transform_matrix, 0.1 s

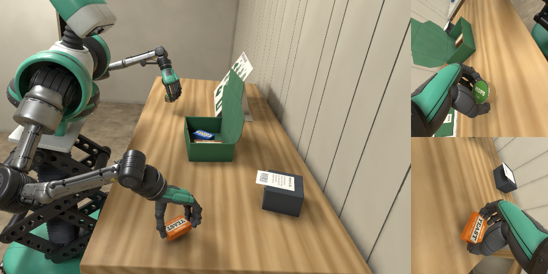R 414 -501 43, 13 -18 -98, 82 57 1, 64, tips 16 7 124, 21 86 125, 4 86 125, -13 81 122, -27 83 109. L 429 365 80, 21 4 -98, -19 98 0, 48, tips 15 -14 124, 21 -78 125, 4 -76 125, -12 -70 122, -27 -72 109. Base. Camera 357 -1090 589, 16 88 -44, 99 -14 9
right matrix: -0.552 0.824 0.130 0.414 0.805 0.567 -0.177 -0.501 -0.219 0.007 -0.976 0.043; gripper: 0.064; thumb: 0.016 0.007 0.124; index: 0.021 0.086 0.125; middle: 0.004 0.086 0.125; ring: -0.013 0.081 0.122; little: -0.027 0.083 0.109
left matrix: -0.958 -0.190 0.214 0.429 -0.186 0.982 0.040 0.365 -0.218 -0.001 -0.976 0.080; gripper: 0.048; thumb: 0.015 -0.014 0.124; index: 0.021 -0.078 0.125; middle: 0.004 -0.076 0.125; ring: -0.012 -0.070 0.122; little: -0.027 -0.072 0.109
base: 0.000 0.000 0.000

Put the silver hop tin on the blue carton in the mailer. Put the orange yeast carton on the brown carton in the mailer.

right matrix: -0.573 0.809 0.134 0.420 0.790 0.588 -0.174 -0.470 -0.219 0.006 -0.976 0.084; gripper: 0.049; thumb: 0.017 0.026 0.123; index: 0.021 0.075 0.125; middle: 0.004 0.078 0.124
left matrix: -0.947 -0.242 0.212 0.443 -0.236 0.970 0.052 0.333 -0.218 -0.001 -0.976 0.112; gripper: 0.034; thumb: 0.016 -0.034 0.121; index: 0.021 -0.065 0.123; middle: 0.004 -0.068 0.124; ring: -0.012 -0.069 0.122
